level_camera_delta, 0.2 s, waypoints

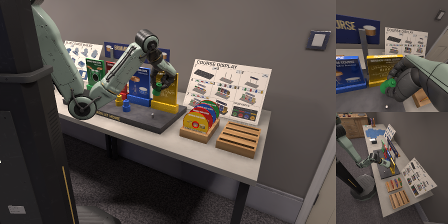R -31 301 966, -24 92 31, 87 7 49, 21, tips 19 34 148, 31 73 150, 8 75 149, -14 51 67. Base. Camera 485, 2 41 91, 100 -4 0

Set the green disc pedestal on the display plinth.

R443505527497495499485t501518495i499491497m500493497r500500500 B500500500
